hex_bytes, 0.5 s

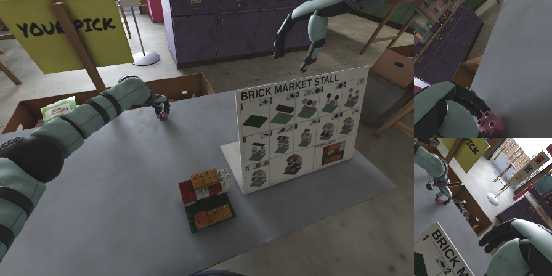R 168 150 332, 0 100 0, -49 0 87, 52, tips 13 7 104, 18 71 105, 3 71 105. L -170 472 519, 0 100 -1, -36 -1 -93, 28, tips 13 -17 105, 17 -59 105, 3 -58 105. Base. Camera 1272, 1 77 64, 100 -2 0

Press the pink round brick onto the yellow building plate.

8008008008008008005B48008008008008008008008008007C27AD495800800800DFA81273E7C47FA8857DE7FE84E7E6800800800
